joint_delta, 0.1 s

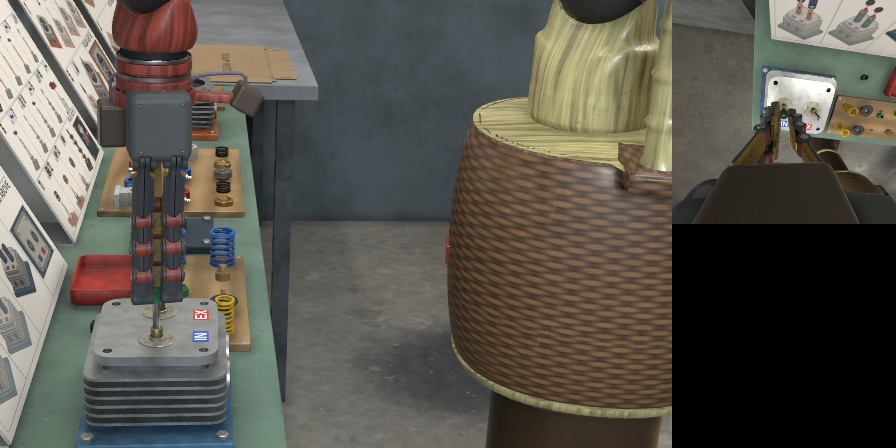R joints -50 33 21 76 0 49 27, 468 516 147, 0 0 -100, 38 -92 0, 12. Torso joints 251. Camera 225 1397 534, 9 -94 -34, -99 -11 5

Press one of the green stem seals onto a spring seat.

R500502500498500501500499
